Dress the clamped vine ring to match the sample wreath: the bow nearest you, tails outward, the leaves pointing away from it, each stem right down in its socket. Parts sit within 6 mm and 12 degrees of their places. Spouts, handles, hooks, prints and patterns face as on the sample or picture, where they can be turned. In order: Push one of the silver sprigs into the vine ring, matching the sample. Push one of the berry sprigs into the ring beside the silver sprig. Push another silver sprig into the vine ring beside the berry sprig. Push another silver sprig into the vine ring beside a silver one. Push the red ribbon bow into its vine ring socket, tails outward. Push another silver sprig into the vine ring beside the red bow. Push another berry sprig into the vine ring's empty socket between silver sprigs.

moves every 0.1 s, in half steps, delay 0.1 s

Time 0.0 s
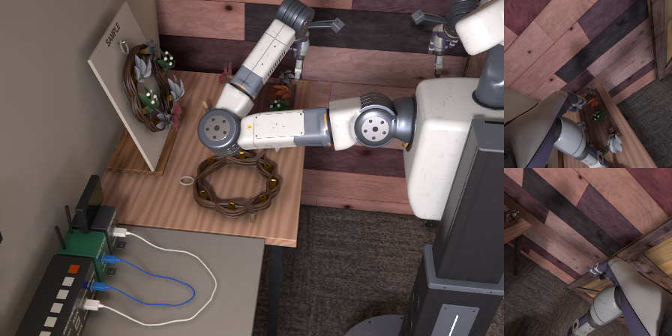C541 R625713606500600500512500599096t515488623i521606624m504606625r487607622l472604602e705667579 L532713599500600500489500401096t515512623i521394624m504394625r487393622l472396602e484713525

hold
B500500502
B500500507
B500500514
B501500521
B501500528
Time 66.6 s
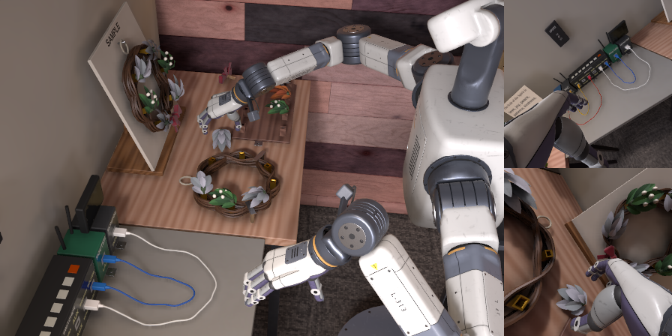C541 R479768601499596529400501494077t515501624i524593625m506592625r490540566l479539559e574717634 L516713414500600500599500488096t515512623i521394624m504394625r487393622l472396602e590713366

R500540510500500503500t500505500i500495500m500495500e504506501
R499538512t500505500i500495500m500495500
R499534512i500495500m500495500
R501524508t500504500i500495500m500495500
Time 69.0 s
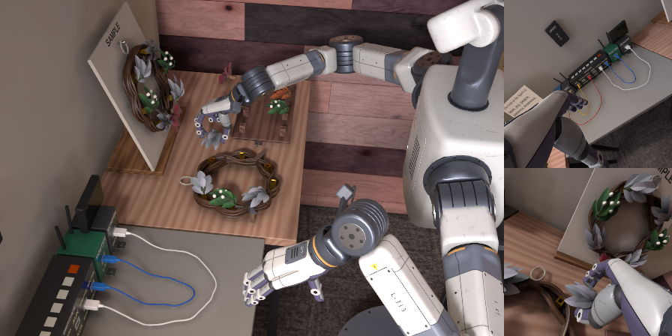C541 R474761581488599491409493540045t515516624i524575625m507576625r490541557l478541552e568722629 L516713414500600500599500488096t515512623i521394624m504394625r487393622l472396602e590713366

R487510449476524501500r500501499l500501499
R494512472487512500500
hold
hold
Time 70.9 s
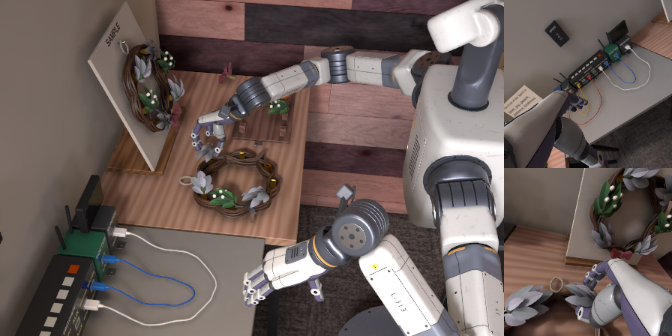C541 R471764572485597479416499554038t515520624i523572625m506573625r490543557l479541552e563727623 L516713414500600500599500488096t515512623i521394624m504394625r487393622l472396602e590713366

R502512504499498502500
R503514505500496500500
R505518507
R507520508
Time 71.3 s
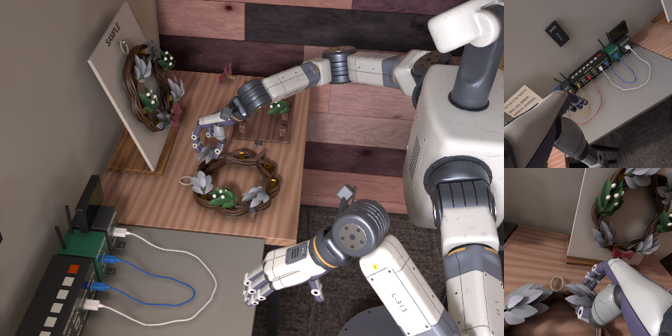C541 R471765572484596478415498552037t515520624i523572625m506572625r490543556l478542551e564728624 L516713413500600500599500488096t515512623i521394624m504394625r487393622l472396602e590713366

R507524508500498497500
R508528509500498497500
R510532510500498497500
R511534511501498496500
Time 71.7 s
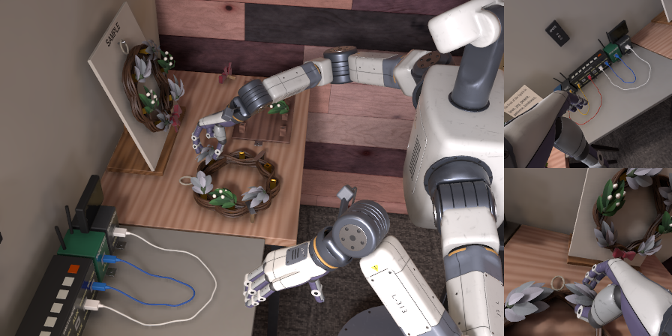C541 R471766572484596478413497550036t517521624i524572625m506572624r490543556l478542551e565728624 L516713413500600500599500488096t515512623i521394624m504394625r487393622l472396602e590713366

R510538513
R510542513
R510546513
R510548513
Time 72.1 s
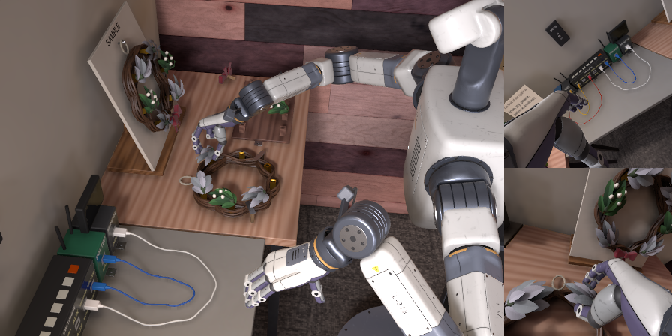C541 R471767572483596477413496548036t519521624i524572625m506572624r490543556l478542551e566728625 L516713413500600501599500488096t515512623i521394624m504394625r487393622l472396602e590713366

R512550514
R513552516t499534488m499483495
R498502506500500500500
R499498507
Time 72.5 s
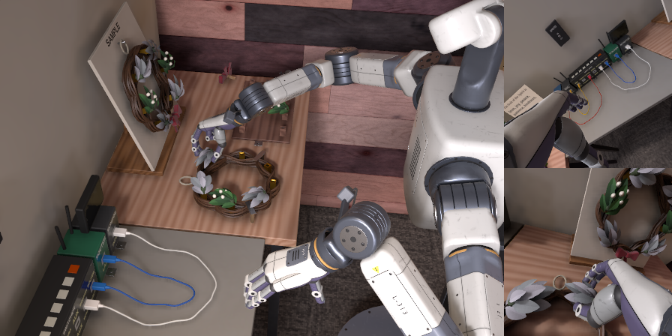C541 R471768571483596477412496548036t521522624i524573625m507572623r490543556l478542551e566729624 L516713413500600501599500488096t515512623i521394624m504394625r487393622l472396602e590713366

hold
hold
hold
hold
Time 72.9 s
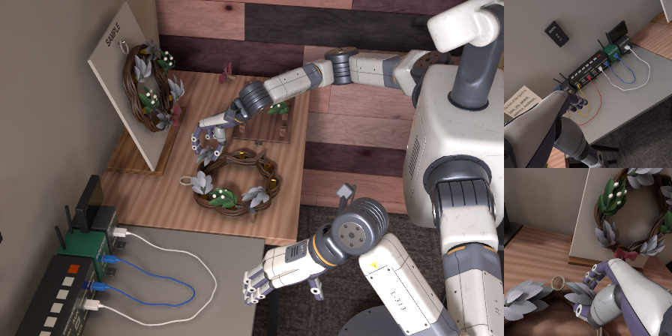C541 R471767572483596477412496548036t520521624i523573625m506572624r490543556l478542551e566729624 L516713414500600500599500488096t515512623i521394624m504394625r487393622l472396602e590713366

R503512505499504494500t501541483i498477493m500480492
R508518506500506490500t502543482i498476493m500479492
R511524509502504491500t502543481m499478491
R513530510502498494500
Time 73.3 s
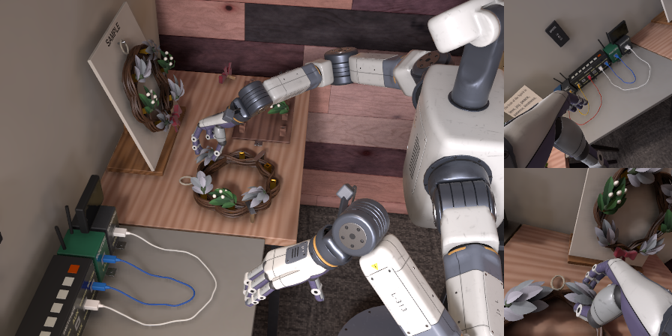C541 R471767572484596477413497550036t520522624i524573625m507572624r490543556l478542551e565729624 L516713413500600500599500488096t515512623i521394624m504394625r487393622l472396602e590713366

R516536512501494496500
R517542514
R516548512501498493500
R516554512
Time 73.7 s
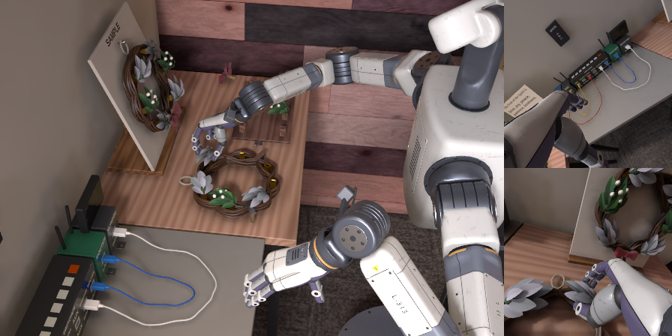C541 R471768573484596477412496547035t522524623i524574625m506572624r490543556l478542551e567729625 L516713413500600501599500488096t515512623i521394624m504394625r487393622l472396602e590713366

hold
R516550512500502490500
hold
hold
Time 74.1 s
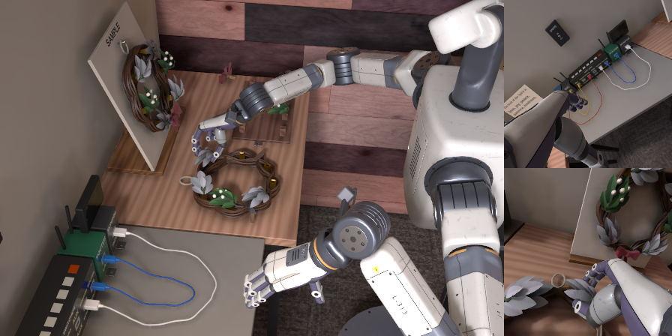C541 R471769573483596477411496546034t525526622i524576626m506573624r490543556l478542551e567730625 L516713413500600501599500488096t515512623i521394624m504394625r487393622l472396602e590713366

hold
R517548514
R517554514
R519558515
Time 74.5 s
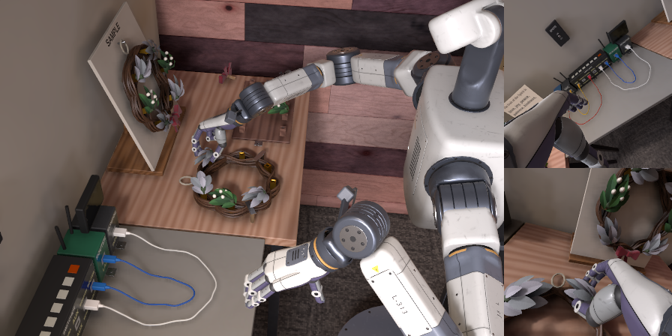C541 R471769573483596477411496546034t526526622i524576626m506573624r490543556l478542551e567730625 L516713413500600501599500488096t515512623i521394624m504394625r487393622l472396602e590713366

R518560512500500490500
R520566513
R520568513t494537484i497471492m499477492
R520568513
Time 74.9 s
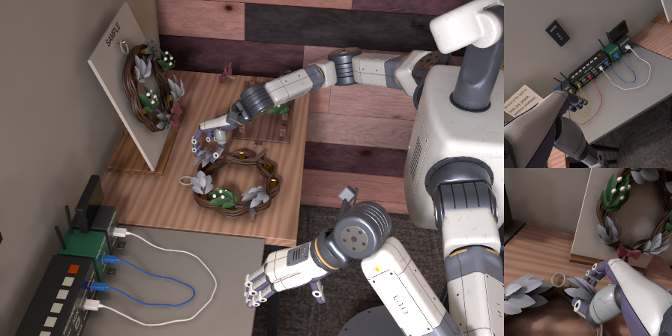C541 R471770573483595476411495545033t527527622i524577626m506574624r490543556l478542551e568730625 L517713413500600501599500488096t515512623i521394624m504394625r487393622l472396602e590713366

hold
hold
R508532506t496519494i498484497m499487497e492498497 L494500508
R500502500t500499500i500499500m500499500e481488492
R497496498t500498500i500502500m500501500
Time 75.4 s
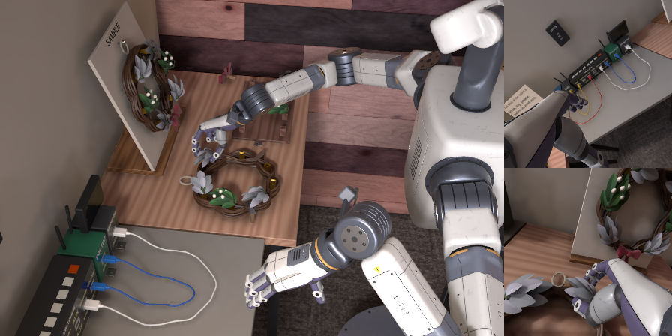C541 R472770573483596476411495545034t528528622i525578626m507575624r490543556l478542551e568730625 L517713413500600501599500488096t515512623i521394624m504394625r487393622l472396602e590713366

Rt500497500i500504500m500503500
R501498498t497488501i500510500m500509500r500499502l500499501
Rt492479501i499515499m499516500r500497503l501497503
Rt490482501i499510499m499515500r500498506l500499504
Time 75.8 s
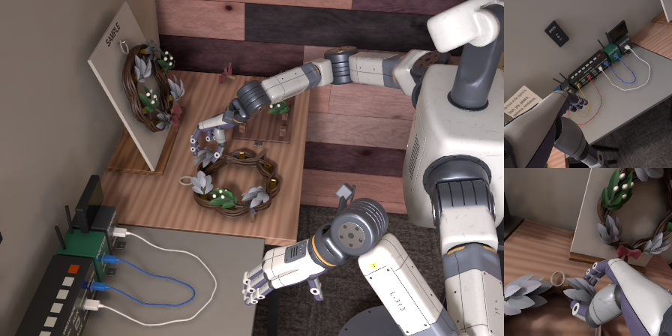C541 R472769573487596477411499546046t527521622i525584626m507580625r490542556l478542551e566729625 L516713414500600500599500488096t515512623i521394624m504394625r487393622l472396602e590713366

R497502500501500498500t492491501i499500500m499505501r500499504l500499503
R498500499509504495500t495499501m500498501l500499505
R500498497516506490500i500495500r500500502
R499496494521510486500t498501500i500498500m500498500r500500502l501499504
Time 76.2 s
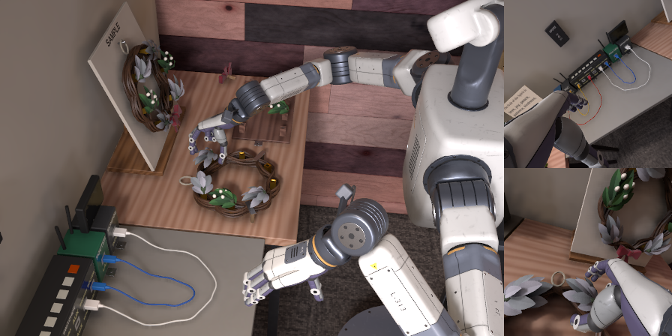C541 R471769573489597478411500547071t517504624i524590625m506591625r490540561l478540556e565728624 L516713414500600500599500488096t515512623i521394624m504394625r487393622l472396602e590713366

R499500494522510485500r500500502
R497500495524510486500r500500502
R498500496523510487500r500500502
R500498497517506491500r500500502
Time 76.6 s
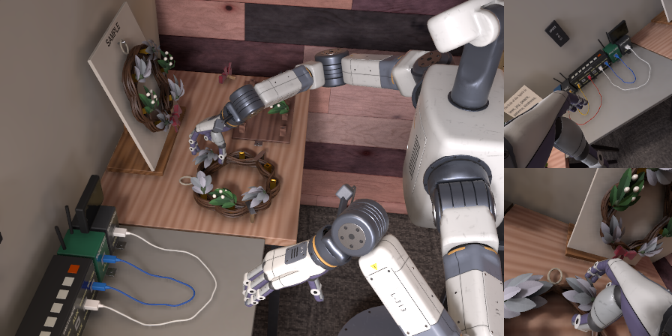C541 R472769573496600492415501552068t515505624i524588625m506589626r490540564l479539559e558727619 L516713414500600500599500488096t515512623i521394624m504394625r487393622l472396602e590713366

hold
hold
hold
Rt500506500i500495500m500495500
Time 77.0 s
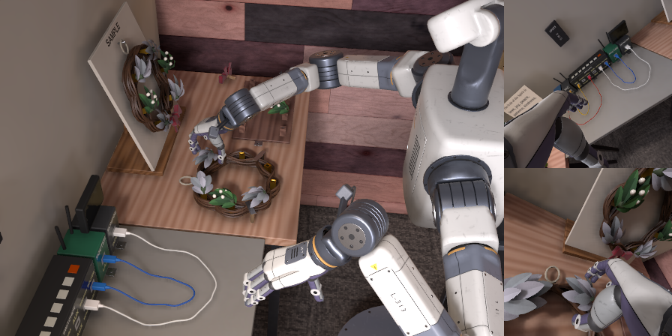C541 R472769573500600500416500554068t515505624i524588625m506589625r490540566l479539560e554726616 L516713414500600500599500488096t515512623i521394624m504394625r487393622l472396602e590713366

hold
Rt500506500i500495500m500495500
Rt500505500i500495500m500495500
Rt500504500i500501500m500495500
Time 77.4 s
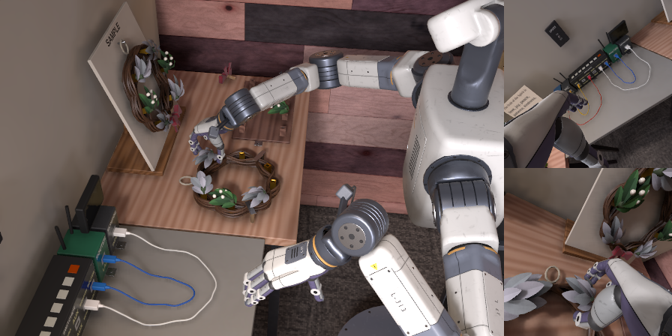C541 R472769573500600500416500554059t515511624i524584625m506584626r490540566l479539560e554726616 L516713414500600500599500488096t515512623i521394624m504394625r487393622l472396602e590713366

Rt500504500i500501500m500495500
Rt500504500m500500499
Rt500505500i500497500m500497499
Rt501517498i499490500m500490498r500500498l500501498
Rt502529493i499484498m500484496r500500497l501500497
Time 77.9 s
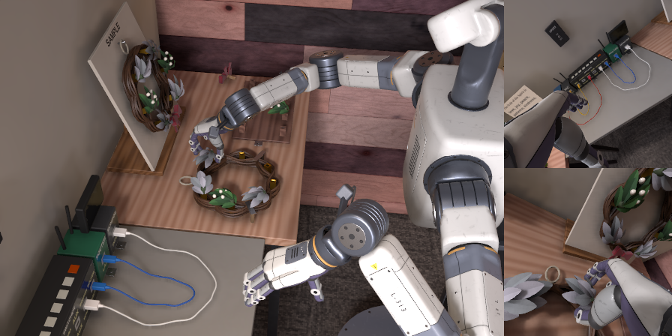C541 R472769573500600500416500554052t515515624i524583625m506581625r490540566l479539560e554727616 L516713414500600500599500488096t515512623i521394624m504394625r487393622l472396602e590713366

Rt502532491i499483497m500482495l501500497
Rt503533490i499482497m500481495r500500497l501500497
Rt503533490i499482497m499481495r500500497
Rt503531491l500500498
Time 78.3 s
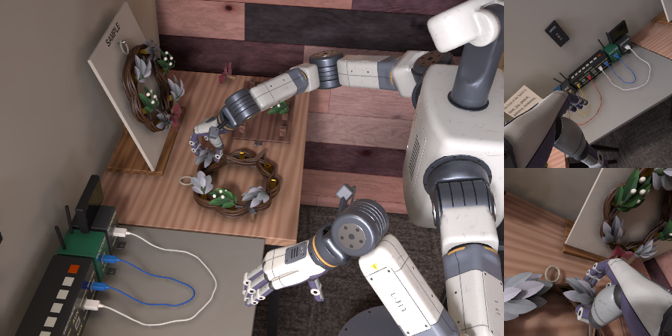C541 R472769573500600500416500554042t515521624i524578625m507577625r490540562l479539556e554727616 L516713414500600500599500488096t515512623i521394624m504394625r487393622l472396602e590713366

Rr500500497l500500498
hold
Rr500501497l500501498
Rt502522494i499490498m500488497l500501498
Rt502519495i499491499m500490498
Rr499501499l500501499
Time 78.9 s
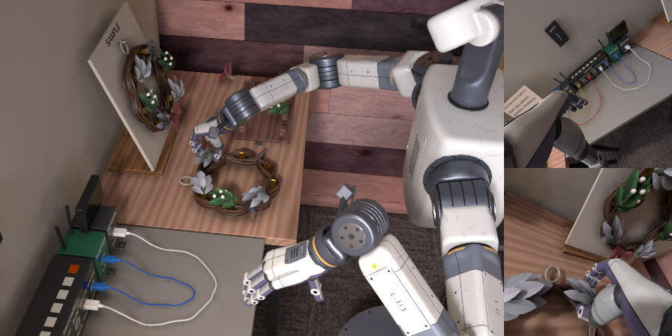C541 R472769573500600500416500554039t515522624i524576625m506575625r491541558l479540552e554727616 L516713414500600500599500488096t515512623i521394624m504394625r487393622l472396602e590713366

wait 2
Rr500501499l500501499
Rt502521494i499489498m499488496
R500498497t502525493i499487498m499486496r500502499
Rt502528491i499485497m500484495
Rt503529491m500484495
